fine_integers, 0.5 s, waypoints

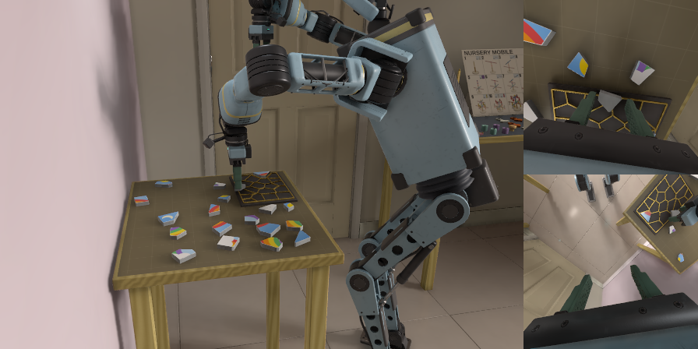R 521 -29 357, 0 4 -100, 0 100 4, 69. L 455 317 35, -1 -1 -100, 51 -86 0, 53. Base. Camera -124 1465 542, 37 -86 -35, -92 -39 -1
52093,-2876,35667,-2,-31397,-626,6907,45540,31650,3509,30261,8281,-141,5284,0,0,0

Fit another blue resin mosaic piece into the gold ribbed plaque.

48195,3422,28779,-1,-31059,-4732,2525,45576,31676,2683,30235,8376,-127,3728,-5,18,0
